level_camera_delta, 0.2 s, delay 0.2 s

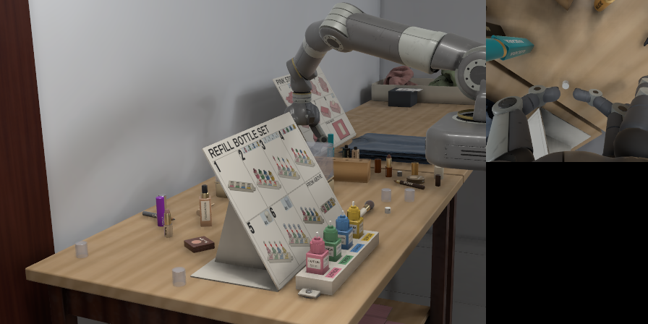R 171 508 2155, -1 100 0, -98 -1 -18, 21, tips 0 -24 158, 30 125 157, 0 21 160, -30 120 161. Base. Camera 543, -1 24 97, 100 3 0

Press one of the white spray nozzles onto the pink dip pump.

R500517500500500500497t500502499i500499501m500497499r500505495 B500500500
